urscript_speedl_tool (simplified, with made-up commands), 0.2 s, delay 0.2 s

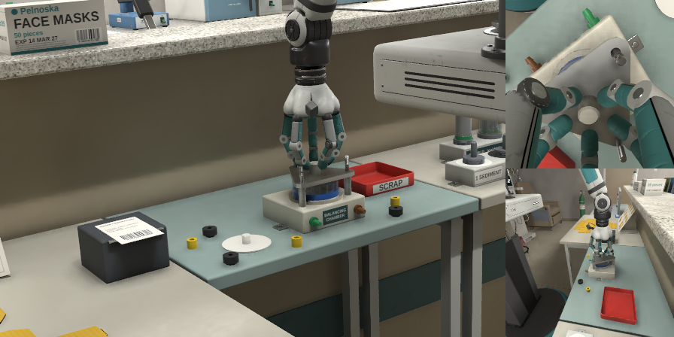R 94 412 1555, 0 100 0, -54 0 84, 36, tips 0 -26 146, 24 -8 147, 15 21 147, -15 21 146, -25 -8 146. Base. Camera 532, -2 26 96, 100 6 0

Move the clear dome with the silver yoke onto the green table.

speedl(in_tool([0.002, -0.001, 0.001, 0.00, 0.00, 0.00]), a=5)
rq_move(197)
set_thumb([0.000, 0.006, 0.001])
set_index([-0.007, 0.001, -0.001])
set_middle([0.000, 0.000, 0.000])
set_ring([0.000, 0.000, 0.000])
set_little([0.006, 0.001, 0.000])
set_base([0.000, 0.000, 0.00])
